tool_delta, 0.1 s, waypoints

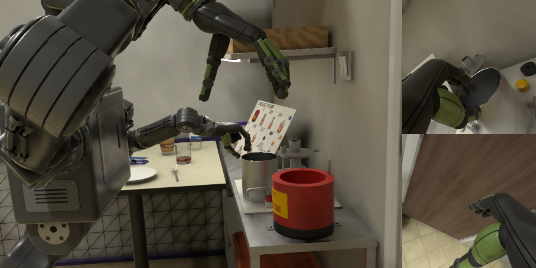R 60 60 624, 0 100 0, 100 0 -6, 96, tips 15 -12 123, 21 106 124, 4 106 125, -13 107 122, -28 104 102. L 116 318 1288, 42 89 20, -80 46 -38, 24, tips 15 -27 125, 24 -66 125, 6 -66 125, -10 -40 66, -21 -39 60. Base. Camera 501, -1 19 98, 100 6 0

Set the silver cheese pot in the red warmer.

R500501500 L501507517499500502499t500500500i500501500m500500500r500500501l500500500 B500500500
